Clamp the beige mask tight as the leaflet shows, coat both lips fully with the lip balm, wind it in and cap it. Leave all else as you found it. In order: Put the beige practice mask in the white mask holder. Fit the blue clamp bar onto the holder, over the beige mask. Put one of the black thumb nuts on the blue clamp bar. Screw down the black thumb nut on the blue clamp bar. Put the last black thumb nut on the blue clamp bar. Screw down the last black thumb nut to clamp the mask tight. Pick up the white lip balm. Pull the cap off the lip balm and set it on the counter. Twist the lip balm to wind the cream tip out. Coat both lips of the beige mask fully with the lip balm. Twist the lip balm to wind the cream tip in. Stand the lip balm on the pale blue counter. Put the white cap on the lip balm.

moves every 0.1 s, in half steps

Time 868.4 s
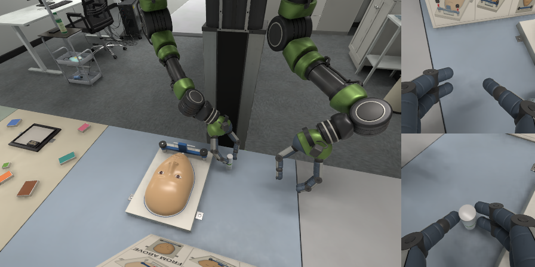C546 R523643354528570435408500461019t500481645i512516647m488518647e460559451 L560624320460580455419492559040t500529646i512472646m488472647e570560414

Rt500505500i500494500m500495500
Rt500501500i500497500m500495500
Rt500501499i500498499m500499499
Rt500510496i500492497m500493497
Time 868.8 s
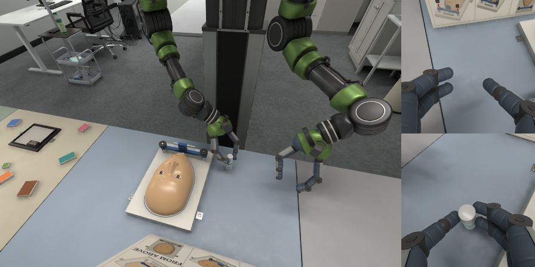C546 R523643355528570435408500461017t500482646i512515647m488516647e460559451 L560624320460580455419492559040t500529646i512472646m488472647e570560414

Rt500519492i500486494m500487495
Rt500524489i500481492m500483493
hold
Rt500521490m500482493
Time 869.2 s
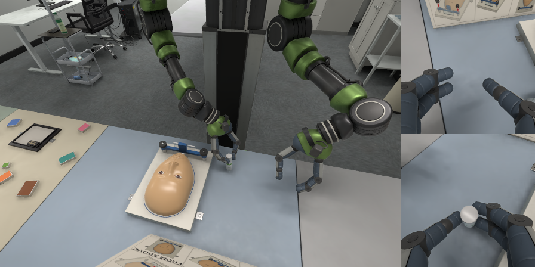C546 R523643355528570435408500461012t500485644i512514647m488515646e460559451 L560624320460580455419492559040t500529646i512472646m488472647e570560414

Ri500481491
hold
hold
R500480500501500498500 L493492502495512490500t500497499i500501500m500501500
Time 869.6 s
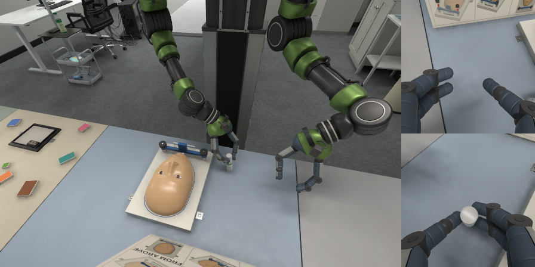C546 R523643355528570435408500461012t500485644i512513646m488515646e460559451 L560624320460580455419492559040t500529646i512472646m488472647e570560414

R497460497505502494500 L485486502489524482500t500493498i500504499m500504499
R485434484519510482500 L473476503480542469500t500498500i500502500m500502500
R473418471532516467500 L465470506470554458500t500494499i500505499m500505499
R458404457545520449500 L455462511461562447500t500503501i500500501m500499501
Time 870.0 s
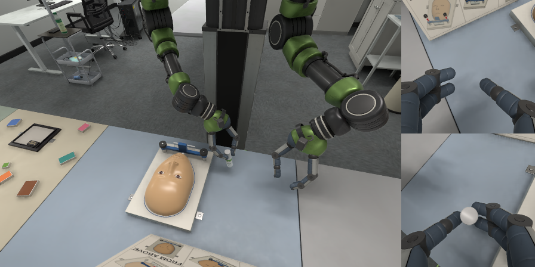C546 R520632352533574442407515467012t500485644i512513646m488515646e461558453 L556620320464582455436514576031t500523645i512475646m488476646e571560415

R447398451553520437500 L450456515451566441500
R441398448554516430500 L450454517441566440500
R442400451553510427500 L450454520435564443500i500499500m500499500
R443404455549504426500 L453456523432560448500
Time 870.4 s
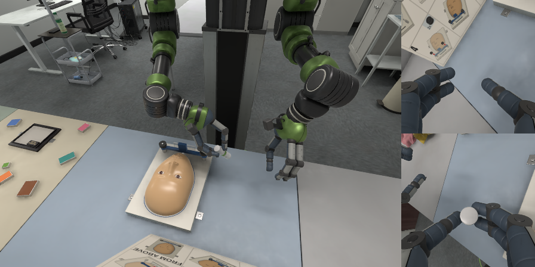C546 R512616344558572461419558486012t500485644i512513646m488515646e468560447 L548613323472575440478555580036t500527645i512474647m488474647e576558426

R446406458545498425500 L453456526429558451500
R448406462542494425500 L456458528425556455500
R451408465539492425500 L459458531424556459500
R457412470535490430500 L464458535424556462500
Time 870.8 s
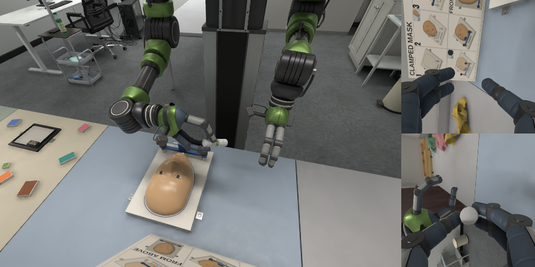C546 R505602338582552477447585501012t500485644i512513646m488515646e468561431 L541607326469557424515582556036t500527645i512474647m488474647e589553437

R462418474531488434500 L465456536425556464500
R469428481528488444500 L468454539425556461500
R476440484524490452500 L470452540425558461500
R484454488519492463500 L471452539425558458500
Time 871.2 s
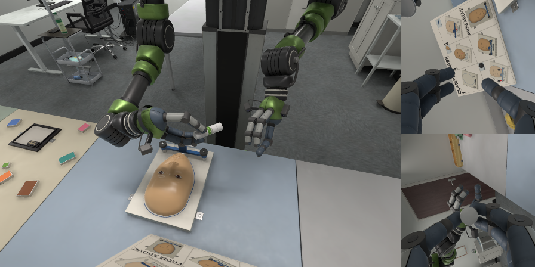C546 R499588334597521490481597516012t500485644i512513646m488515646e464560419 L535598332450529418548587502036t500527645i512474647m488474647e606546441

R490466494512494471500 L470452537426558454500
R494478498507496483500 L465452536425556450500
L463452536425552450500
Rm500482492 L457454537425550452500
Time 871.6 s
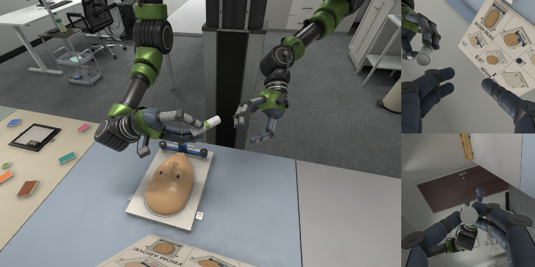C546 R498584333599511493490597520012t500485644i512513646m488515646e463559416 L529590338431514429563561452036t500527645i512474647m488474647e618542438

L457456537429546456500
L455462535438540464500
L457470531449534471500
L459480522460524478500
